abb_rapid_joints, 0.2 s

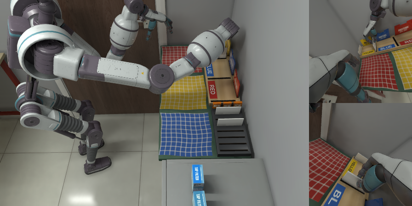R joints 96 30 -54 56 87 -72 -48, 941 -198 104, 1 0 -100, 43 90 1, 0, tips 22 47 152, 30 67 154, 6 67 154. L joints 55 -23 -16 122 -28 -115 1, 654 -28 202, 0 0 -100, -100 0 0, 119, tips 21 14 152, 30 -130 154, 6 -130 154. Torso joints 423. Base. Camera 192 -1179 1125, 20 59 -78, 91 -41 -8
T_ROB_R: MoveAbsJ [96.2,29.6,-54.3,56.5,87.3,-72.0,-48.2], vmax, fine, tool0;
T_ROB_R: g_MoveTo 0.0;
T_ROB_R: Set_thumb [21.6,46.7,152.4];
T_ROB_R: Set_index [30.0,66.9,154.0];
T_ROB_R: Set_middle [6.0,67.2,153.9];
T_ROB_L: MoveAbsJ [55.2,-23.1,-16.1,121.6,-27.6,-114.9,0.7], vmax, fine, tool0;
T_ROB_L: g_MoveTo 119.0;
T_ROB_L: Set_thumb [21.4,13.6,151.9];
T_ROB_L: Set_index [29.9,-129.6,153.6];
T_ROB_L: Set_middle [5.8,-130.2,154.5];
Set_torso [423.1];
Set_base [0.0,0.0,0.0];

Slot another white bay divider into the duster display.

T_ROB_R: MoveAbsJ [96.3,29.8,-55.4,56.3,88.1,-71.2,-48.4], vmax, fine, tool0;
T_ROB_R: Set_thumb [22.6,60.4,147.9];
T_ROB_R: Set_index [29.2,58.0,150.3];
T_ROB_R: Set_middle [6.3,61.9,151.5];
T_ROB_L: MoveAbsJ [55.1,-23.1,-16.1,121.6,-27.6,-114.8,0.7], vmax, fine, tool0;
